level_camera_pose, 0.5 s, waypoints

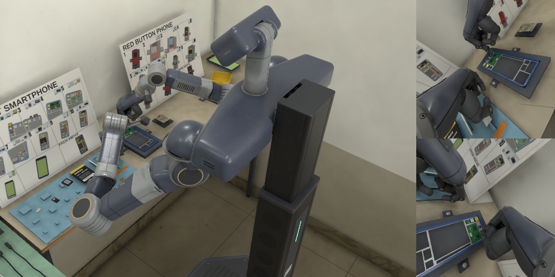R -264 1032 1310, 0 100 0, -100 0 -4, 0, tips 21 44 80, 17 48 125, 6 44 74, -10 40 66, -22 39 60. L -279 1046 1167, 4 100 1, 41 0 -91, 7, tips 17 -31 107, 18 -63 108, 6 -44 75, -10 -41 66, -22 -40 59. Base. Camera 1078, 2 64 77, 100 -4 0
R434758577500600500400500496000t500500500i500500500m500500500r500500500l500500500 L430761542504600501541500409007t500500500i500500500m500500500r500500500l500500500 B500500500

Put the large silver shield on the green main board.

L429762530500600500574500433008l501500500
